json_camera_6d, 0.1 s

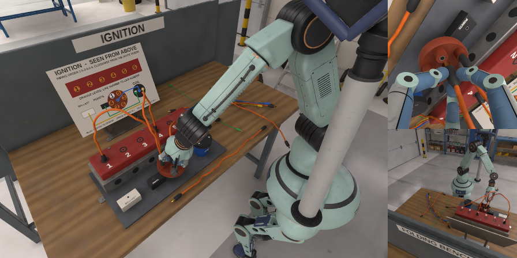R -80 107 787, -32 45 83, -72 -69 10, 12, tips 0 -15 146, 11 8 146, -12 7 148. Base. Camera 1621, 1 -72 -69
{"arm": {"position": [-0.080, 0.107, 0.787], "rotation": [-0.617, 0.567, -0.545, -0.719, -0.688, 0.098], "gripper": 0.012, "thumb": [0.000, -0.015, 0.146], "index": [0.011, 0.008, 0.146], "middle": [-0.012, 0.007, 0.148]}, "base": [0.000, 0.000, 0.000]}

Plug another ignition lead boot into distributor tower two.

{"arm": {"position": [-0.080, 0.109, 0.789], "rotation": [-0.617, 0.573, -0.540, -0.719, -0.689, 0.091], "gripper": 0.009, "thumb": [0.001, -0.009, 0.144], "index": [-0.014, 0.000, 0.131], "middle": [0.014, 0.000, 0.133]}, "base": [0.000, 0.000, 0.000]}
